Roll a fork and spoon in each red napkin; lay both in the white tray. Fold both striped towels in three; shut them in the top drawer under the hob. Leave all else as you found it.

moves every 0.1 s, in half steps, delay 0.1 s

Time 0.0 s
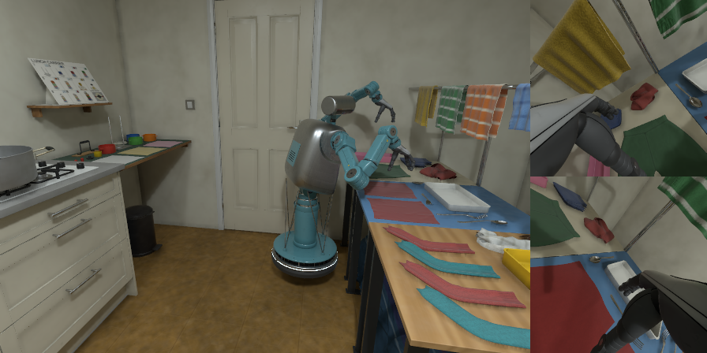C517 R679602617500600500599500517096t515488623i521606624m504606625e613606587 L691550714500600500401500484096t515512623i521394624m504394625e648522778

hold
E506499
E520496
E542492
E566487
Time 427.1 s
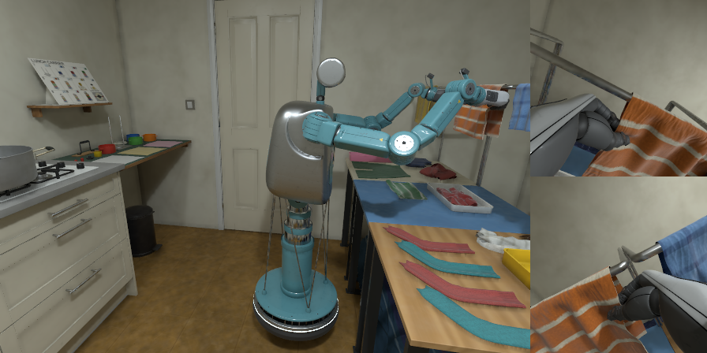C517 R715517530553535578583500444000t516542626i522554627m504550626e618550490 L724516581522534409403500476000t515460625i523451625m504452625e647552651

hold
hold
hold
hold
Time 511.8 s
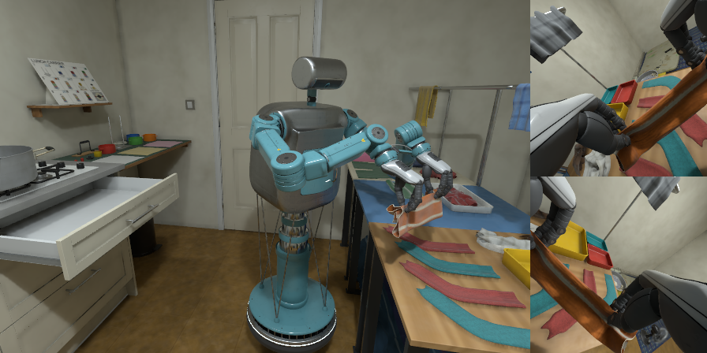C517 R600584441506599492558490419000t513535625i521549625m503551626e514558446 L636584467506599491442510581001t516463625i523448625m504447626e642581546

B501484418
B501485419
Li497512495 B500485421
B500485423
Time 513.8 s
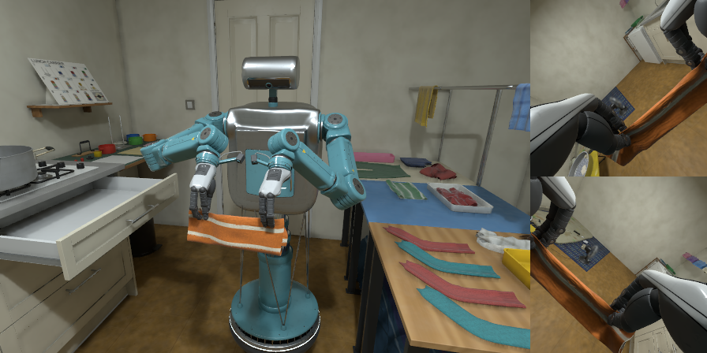C517 R461584430498599490478490403000t513535625i521549625m503551626e408558498 L504584420498599490523511597000t516463625i522448625m504448625e567581467

B505501490
B509501483
B513502475
B516502469
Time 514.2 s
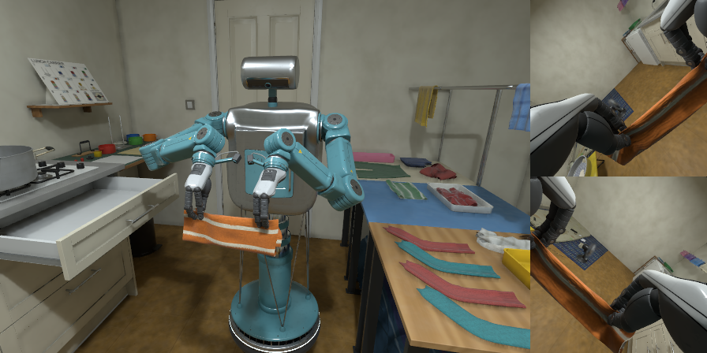C517 R457584429497599490475490404000t513535625i521549625m503551626e406558499 L500584418497599490526511596000t516463625i522448625m504448625e564581464

B519503463
B521503457
B524503451
B527503446
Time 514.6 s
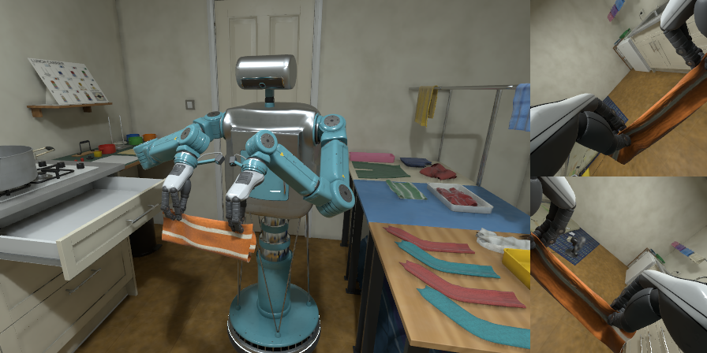C517 R441584428496599490464490407000t513535625i521549625m503551626e399558504 L483584412496599490536511593000t516463625i522448625m504448625e552581450

B530503441
B532504437
B534504433
B536504429
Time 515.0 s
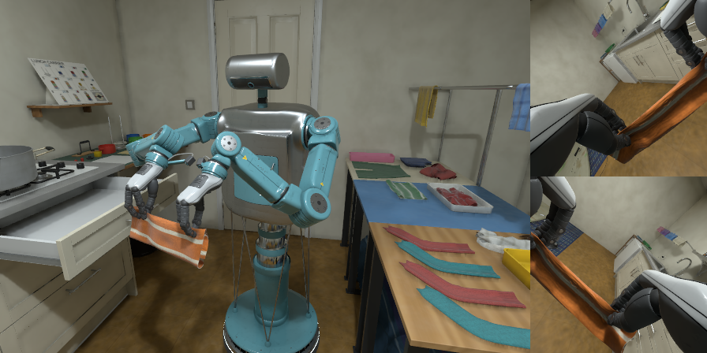C517 R416584431495599491448490415000t513535625i521549625m503551626e388558512 L454584408494599491552511585000t516463625i522448625m504448625e529581432

B537504425
B539504423
B540504421
B541503419
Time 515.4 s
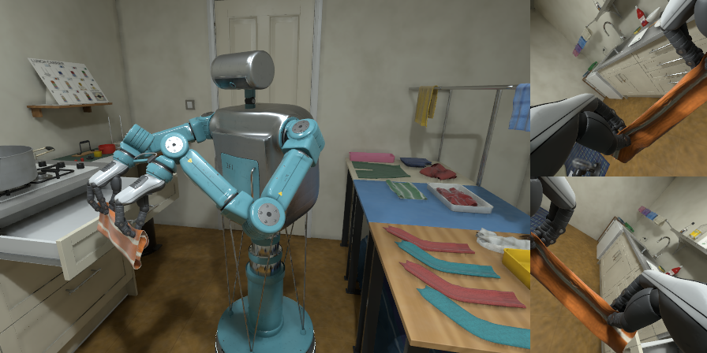C517 R386584440493599492430490430000t513535625i521549625m503551626e378558526 L418584409492599493570511570000t516463625i522448625m504448625e496581416

B541503418
B541504418
B541504418
B541504418
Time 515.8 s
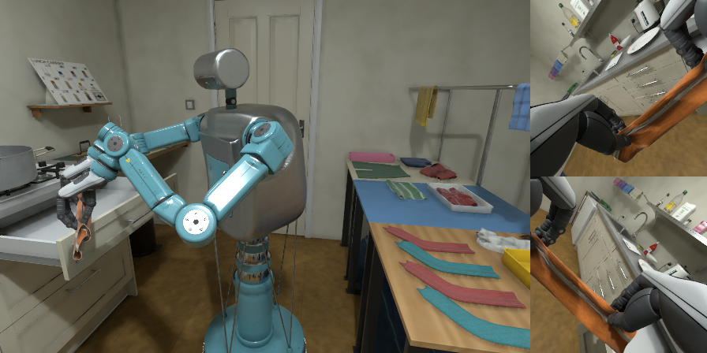C517 R356584458491599495414490450000t513535625i521549625m503551626e370558543 L379584420491599495586511550000t516463625i522448625m504448625e457581407

B541504419
B540504421
B539504424
B537504427
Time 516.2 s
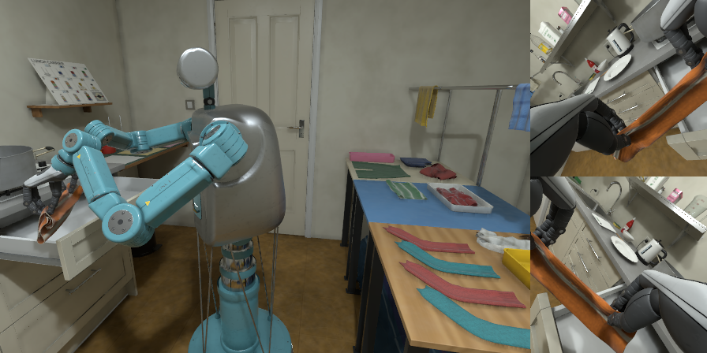C517 R332584483490599497404490473000t513535625i521549625m503551626e366558562 L344584440490599497596510527000t516463625i522448625m504448625e416581408

B535504430
B533504433
B531503437
B529503442
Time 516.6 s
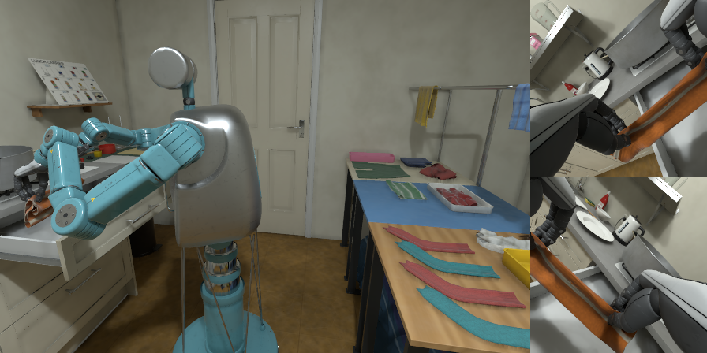C517 R317584509490599499401490494000t513535625i521549625m503551626e367558579 L319584465490599499599511506000t516463625i522448625m504448625e383581418

B527503447
B524503452
B521503458
B518503465
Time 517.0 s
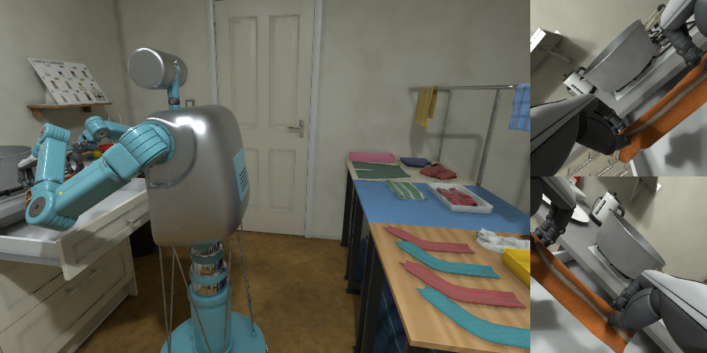C517 R309584531490599501401490511000t513535625i521549625m503551626e371558591 L304584487490599501599511489000t516463625i522448625m504448625e359581430

B515502471
B512502477
B508501483
B505501490
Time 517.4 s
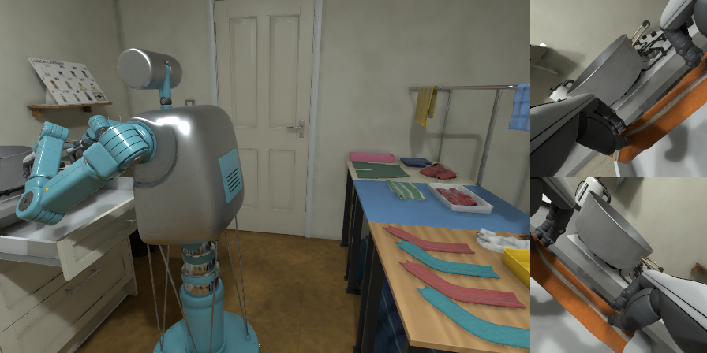C517 R306584544490599502403490520000t513535625i521549625m503551626e373558598 L297584500490599502597511480000t516463625i522448625m504448625e346581438

hold
hold
hold
hold
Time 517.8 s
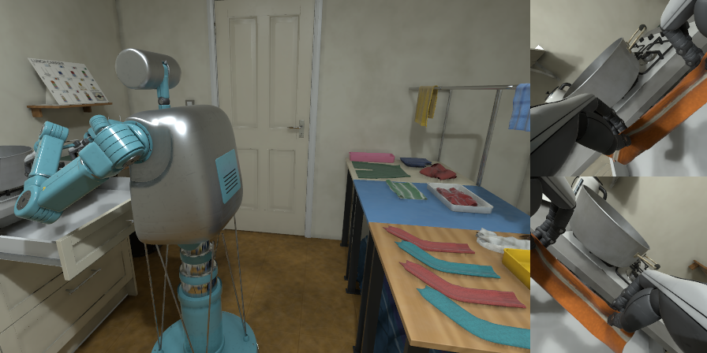C517 R306584546490599502403490522000t512535625i521549625m503551626e374558599 L296584503490599503597511478000t516463625i522448625m504448625e344581440

hold
hold
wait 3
R498506498 L500506498
R495514495 L497514495
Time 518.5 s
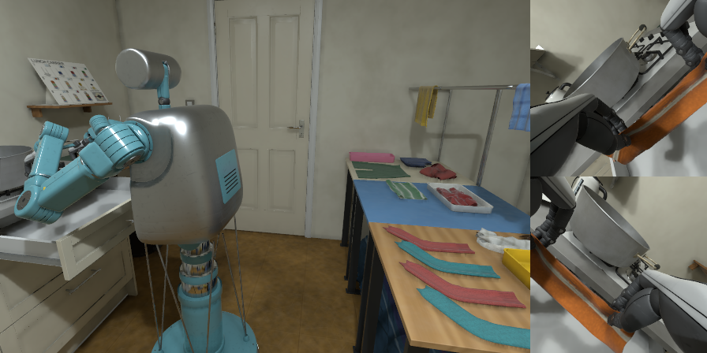C517 R306584546490599502403490522000t512535625i521549625m503551626e374558599 L296584503490599503597511478000t516463625i522448625m504448625e344581440

R492524494500498498500 L496524491500498498500
R492530492499498496500 L493530489499498496500
R490536490499498496500 L493536489499498496500
R488540490499498496500 L493540489499498496500
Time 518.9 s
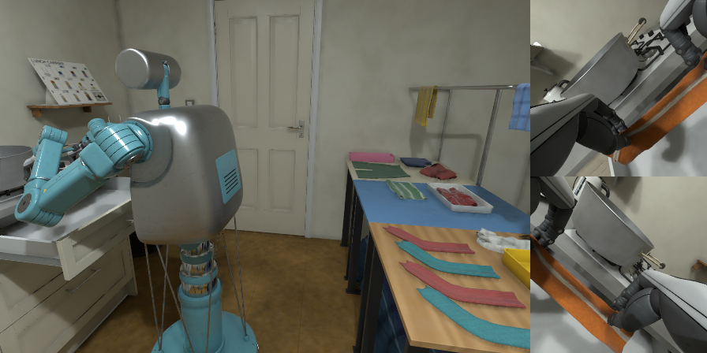C517 R304588544491600502403491521000t512535625i521549625m503551626e373560597 L295589501491600502597509479000t516463625i522448625m504448625e345583438

R490540490 L493542489
R490542490500498498500 L493542489500498498500
R490542492499496496500 L493542489499496496500
R490542494 L494542491
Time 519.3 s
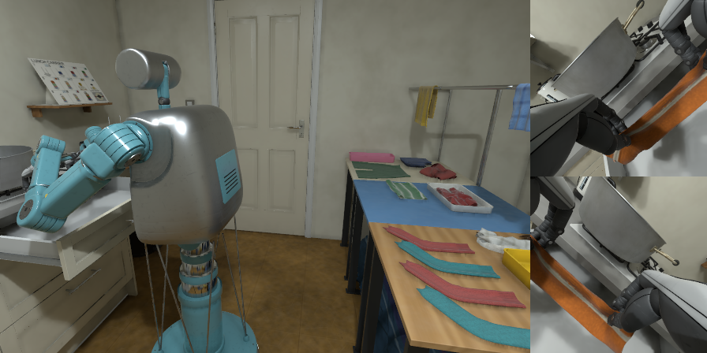C517 R302597542493600501402493520000t512535625i521549625m503551626e373564595 L294597499493600501598507480000t516463625i522448625m504448625e348587435

R493542495499498496500 L495542495499498496500
R493542495499498496500 L495542495499498496500
R495542495499498496500e501510494 L495542497499498496500
R495544497 L495544497499498496500
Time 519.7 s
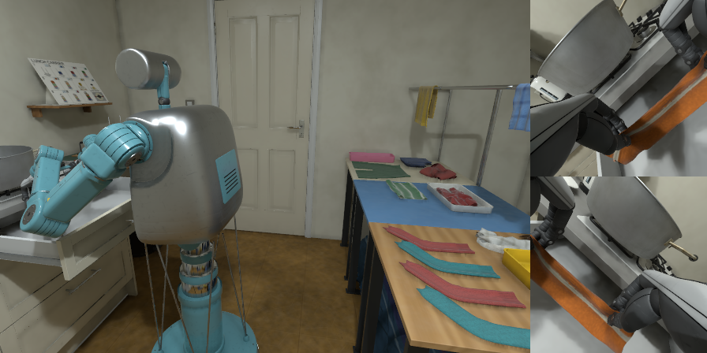C517 R300606541497600501402497518000t512535625i521549625m503551626e373568592 L293606497496600501598504482000t516463625i522448625m504448625e350590434

R496542499499500496500 L495544497499500496500
R496544499 L496544499499500496500
R496544499499500496500 L498542498499500496500
R498544498499500496500 L498542498501500496500
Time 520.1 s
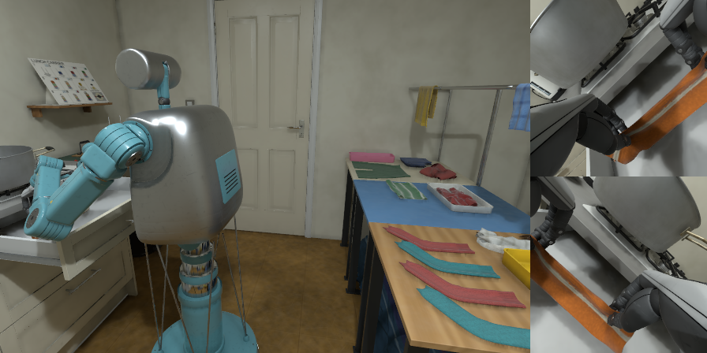C517 R299615540499600500402499518000t513535625i521549625m503551626e374570591 L292616497499600500598501483000t516463625i522448625m504448625e353592434

R506540499 L505540497
R514538497500500498500 L514536497
R524530497 L523530495e515512484
R532526495 L533526493
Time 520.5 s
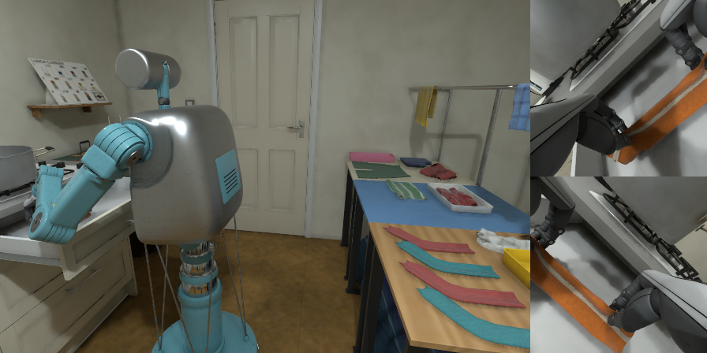C517 R301624540502600499402502518000t513535625i521549625m503551626e375574589 L293624496501600500598499483000t516463625i522448625m504448625e356595433

R538520494 L539520491
R541516493e515508513 L541516493
R541512493 L541512493
R541510493 L541510491
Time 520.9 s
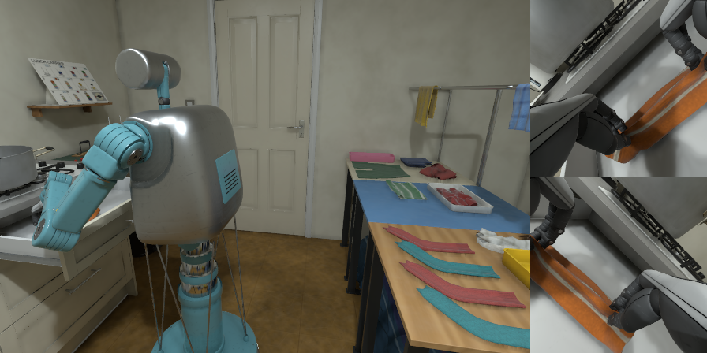C517 R307628539502600499402502518000t513535625i521549625m503551626e379577591 L300628495501600500598499483000t516463625i522448625m504448625e360598429

R541512491 L541512491
R538514494 L538514494
R530522495 L527522494
R516526496 L516526496
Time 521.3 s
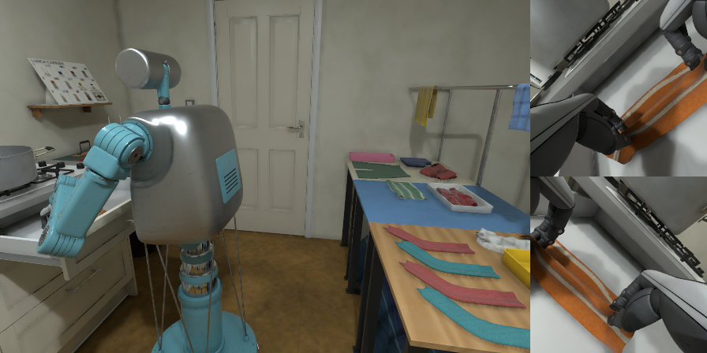C517 R317631537502600500402502518000t513535625i521549625m503551626e382580594 L309631493501600500598499483000t516463625i522448625m504448625e365601425

R506526499 L506526499
R502520500 L502520500
hold
R500506500
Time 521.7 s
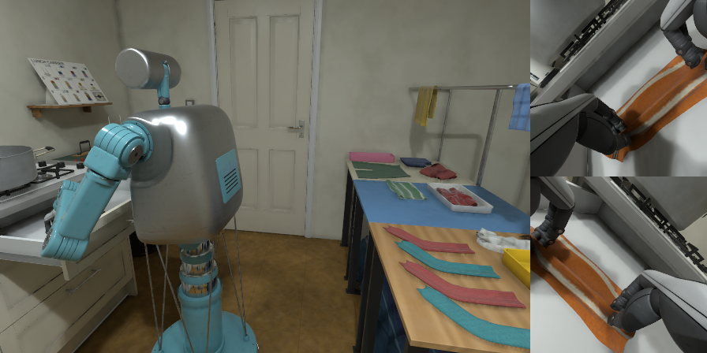C517 R319636536502600499402502518000t513535625i521549625m503551626e384582593 L311636493501600500598499483000t516463625i522448625m504448625e368602424

hold
hold
hold
R496496501 L496500501
R490492502 L490496500
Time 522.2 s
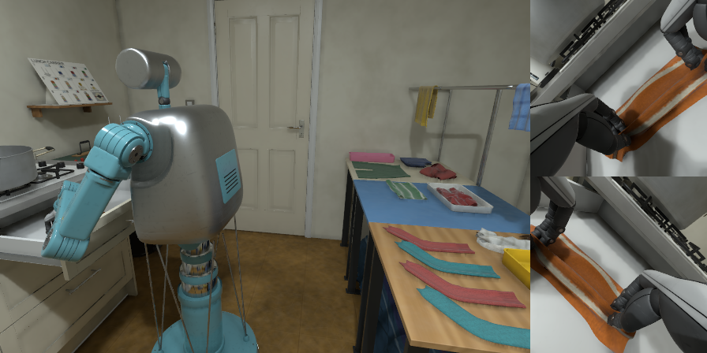C517 R319637536502600499402502518000t513535625i521549625m503551626e384583593 L311636493501600500598499483000t516463625i522448625m504448625e368602424

R486492503 L486496501
R484496504 L484498502
R484502504 L484502504
R486506503 L486506503
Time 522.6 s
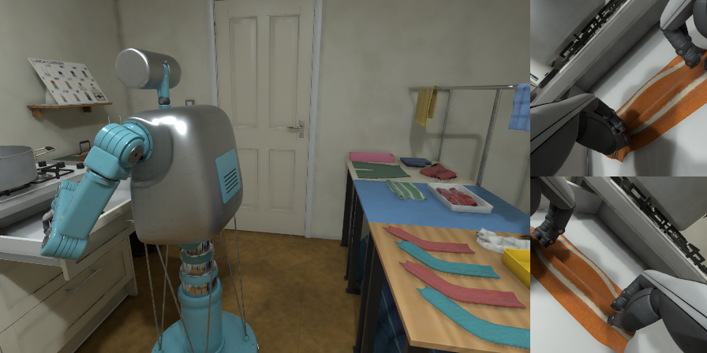C517 R317635537502600499402502518000t513535625i521549625m503551626e383582593 L309635493501600500598499483000t516463625i522448625m504448625e367602425

L492504502
hold
hold
hold
hold
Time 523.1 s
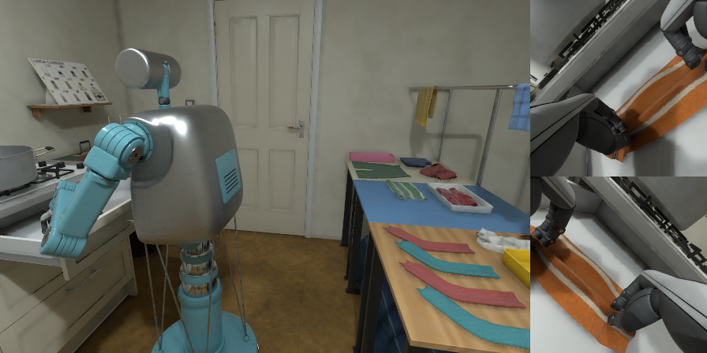C517 R315636537502600499402502518000t513535625i521549625m503551626e382582592 L307636494501600500598499483000t516463625i522448625m504448625e366601426

R500508500 L498506500
R500514500 L498508500
R500512500 L498506500
hold
hold
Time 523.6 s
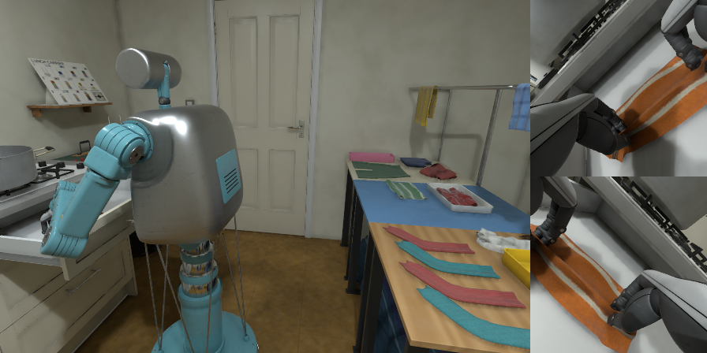C517 R315637537501600499402501518000t513535625i521549625m503551626e383582592 L307636494501600500598499483000t516463625i522448625m504448625e366601426

hold
R500508502t504522492i499489495m502495497 Lt501481493i498509496m501504497
Rt503506497i500504500m501507499 L498506498t500496498i499496500m500493500
Rt503489500i500520502m501516500 Lt499513500i499481501m500480501
Rt502482499i501526500m500520500 Lt499520500m500477501
Rt502479500i499526499m500518500 L500504500t498524500i500477500m500478500
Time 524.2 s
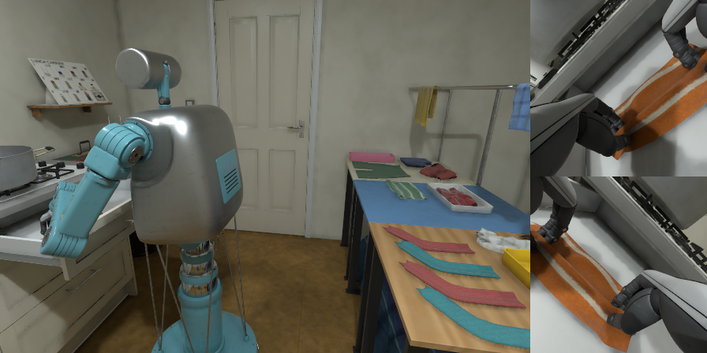C517 R315637537501600499402502518011t515532624i522556626m504560625e383582592 L307637494501600500598499483013t516466624i521439625m504438625e366601426

Rt500487500i498524498m500519499 Lt499513500i500482499m500483500
Rt500496500i497517498m500515499 Lt500504500i500486499m500488500
R500506500i498511498 Li500492499m500492500
Ri499505499m500506500 Lm500495501
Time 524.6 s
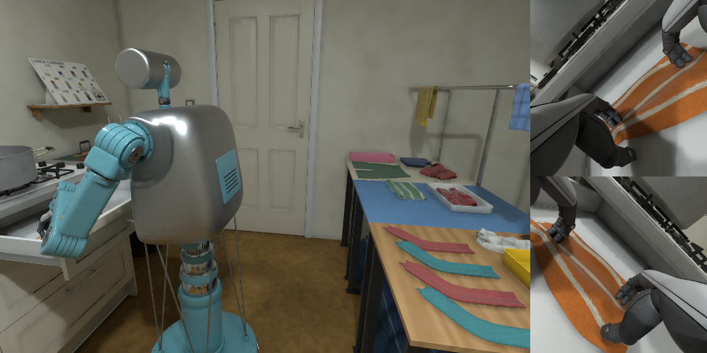C517 R315638537501600500402501518051t515516624i520583624m504580624e383582592 L307637494501600500598499483050t515484624i521418625m504420624e366602426

Rt500505500i501503501m500506501 L500502500500500498500i500504500m500498501
Rt500512499i501493502m500499501 Li500507501m500500502
Rt501518497i501486501m500495501 Li500507501m500501502
Rt501521495i501482500m500492500 Lm500502502
